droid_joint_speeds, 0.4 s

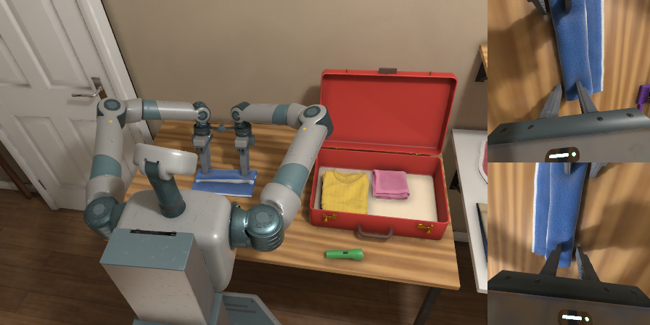R joints 96 22 -108 91 112 -81 -25, 562 -78 788, -30 1 -96, 96 -2 -30, 37. L joints 101 21 -115 91 116 -77 -30, 563 91 787, -29 1 -96, -96 2 29, 37. Torso joints 575. Base. Camera -578 -393 2050, 67 19 -72, 15 -98 -11

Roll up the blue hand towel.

[-0.01, 0.00, 0.00, 0.01, -0.01, 0.01, 0.01, 0.71, -0.01, 0.00, 0.00, 0.01, -0.01, 0.01, 0.01, 0.71, 0.000, 0.000, 0.000, 0.000]
